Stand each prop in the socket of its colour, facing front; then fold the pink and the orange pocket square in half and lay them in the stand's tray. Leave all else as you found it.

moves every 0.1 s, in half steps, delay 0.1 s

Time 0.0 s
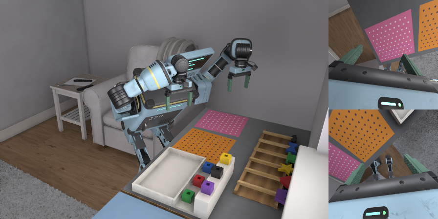C525 R521645570500600500413500452110e454626559 L605641626500600499413500451110e611606701

hold
R500496500 L500496500
R499486502e497484505 L499486502e496484502
R498472503e495470509 L498472503e494468506
R498460503498500499500e495460509 L498460503498500499500e491456506
R499454502e498456511 L499454502e490452505
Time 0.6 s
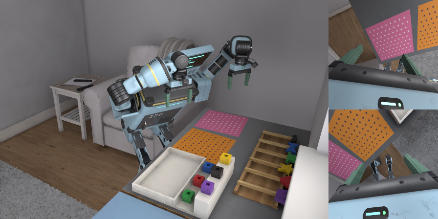C525 R521639570500600499413500451110e454620560 L605635626500600499413500451110e610600702

R500446500e502452513 L500448500e487448502
R500452500e500456512 L500452500e490450501
R500460500e498460508 L500458500e494454501
R501462498e498460508 L500462500e496456502
R501460498e498458508 L500460500e494456501
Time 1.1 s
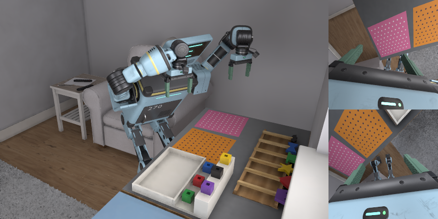C525 R520626570500600499413500451110e454608563 L604623627500600499413500451110e608587702

R500460500e499458509 L500460500e493456500
R502460501e499458509 L501460498e493456500
R502460501e499460509 L501460498e496458500
R501462498e498460508 L501462498e496460500
R501462498e498462508 L500462500e496460500
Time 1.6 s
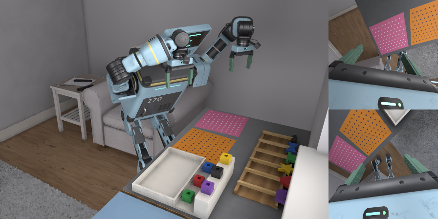C525 R521615570500600499413500451110e454597566 L605611626500600499413500451110e606575702

R500464500e499462506 L500464500e496460500
R500462500e499460506 L501460498e496460500
R501460498e499460506 L501462498e497460498
R501462498e500460507 L501462498e497460498
R501468498e497464505 L501468498e498462499
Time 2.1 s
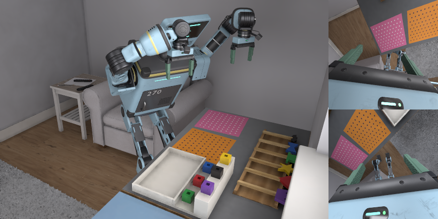C525 R521604570500600499413500452110e453586568 L605601626500600499413500451110e605564702

R501476498e496470502 L501476498e500468500
R499490497502500501500e497484501 L500490500502500501500e501484498
L502498501
hold
hold
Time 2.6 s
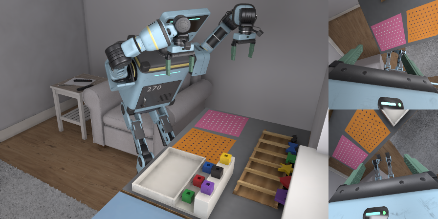C525 R521601569500600500413500452110e453582568 L605598626500600500413500451110e605560702

hold
hold
B502499498
B506495494
R501500498 L499500497 B512489487
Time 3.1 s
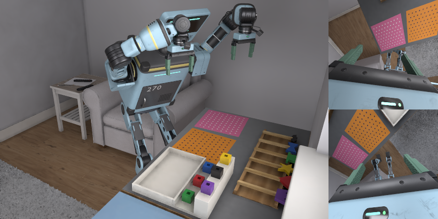C525 R520601569500600500412499452110e452582567 L605598624500600499412499452110e605560700

B518484480
B523479475
B528475470
B531471465
B535468460
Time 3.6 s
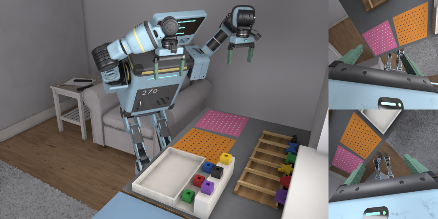C525 R501601545500600500407499463110e436582554 L591598591500600499407500463110e601560670

B538465458
B540463456
B540462454
B541462453
B540463454
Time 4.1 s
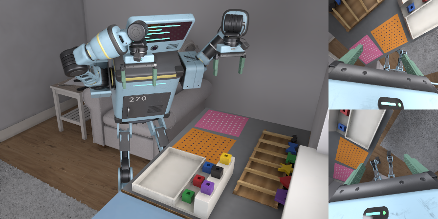C525 R471601519500600500403500478110e405582536 L567598549500600500403500477110e588560622

B539464456
B537465459
B534468462
B530472465
R501498503 B526477470
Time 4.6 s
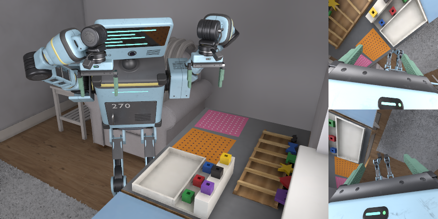C525 R438601497500600500400500493110e376582524 L537598512500600500400500493110e570560582

B522481476
B516485482
B510491489
B505496495
hold
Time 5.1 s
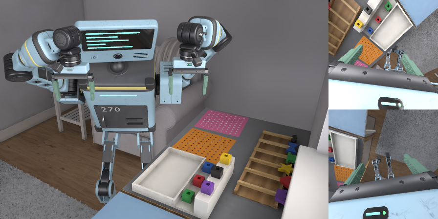C525 R424601490500600500400500499110e364582521 L524598500500600500400500499110e561560566

hold
hold
hold
hold
hold
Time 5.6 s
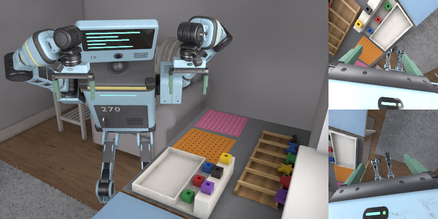C525 R424601490500600500400500499110e364582521 L525598500500600500400500499110e561560567

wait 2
L504498500
L511496502499496502500
L520494503496492502500
L528494503494490501500
L536492506496488502500e514502523
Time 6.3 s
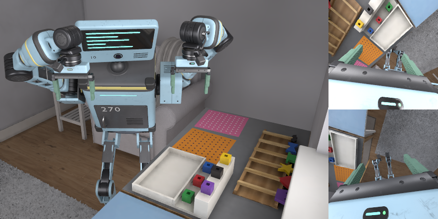C525 R424601490500600500400500499110e364582521 L529597500499600497400498494110e563561569

L545490507495486504500e515502528
L551488508492484505500e519508533
L558488512492480505500e525514536
L565490517493478507500e529516541
L573494519492476509500e532520543
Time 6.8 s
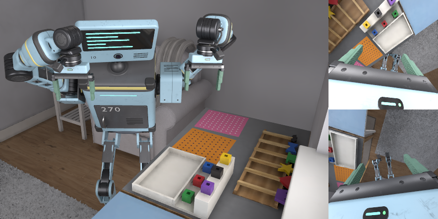C525 R424601490500600500400500499110e364582521 L542594503495599491402493479110e570564578

L576498521492476509500e534526547
L579502525491474511500e534532547
L579508528492474514500e534536547
L579516528493474515500e536542544
L579522528495474516500e536548541
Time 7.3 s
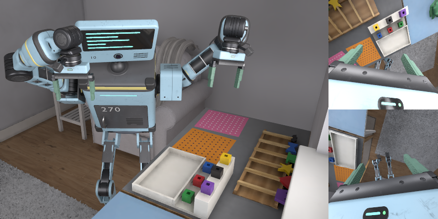C525 R424601490500600500400500499110e364582521 L564594509487597481412480458110e580573591

L576532528496474518500e535554538
L570540527497474520500e536558534
L564548523499476521500e534564528
L555556517501480522500e531564519
L546562509502482523500
